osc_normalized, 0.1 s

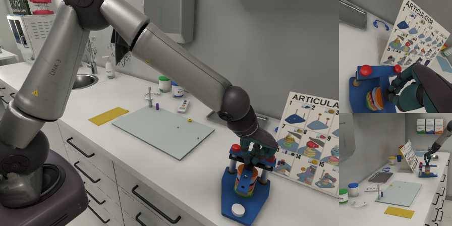R 497 -376 147, -1 1 -100, 87 -49 -1, 3, tips 15 37 124, 23 54 125, 6 56 125, -10 40 66, -21 39 60. Base. Camera -4 -484 549, 68 56 -48, 63 -77 -1

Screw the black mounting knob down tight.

[-0.002, -0.003, 0.002, 0.002, -0.001, -0.173, 0.88, 0.000, 0.000, 0.000, 0.004, 0.006, -0.003, 0.000, 0.000, 0.000, 0.000, 0.000, 0.000, 0.000, 0.000, 0.000, 0.000, 0.000, 0.000]
